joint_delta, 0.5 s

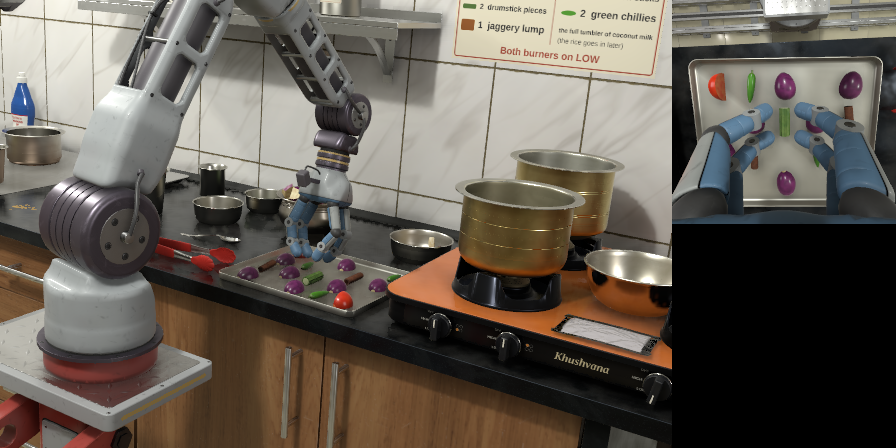R joints 11 23 114 -3 59 -98, 714 -93 63, -28 0 -96, 2 100 0, 23, tips 18 -20 146, 18 20 147, -18 20 147, -18 -20 146. Torso joints 336. Camera -476 -845 509, 83 49 -27, 53 -85 6

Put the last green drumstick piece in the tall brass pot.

R501523505503475506499t500500500i500500500m500500500r500499500
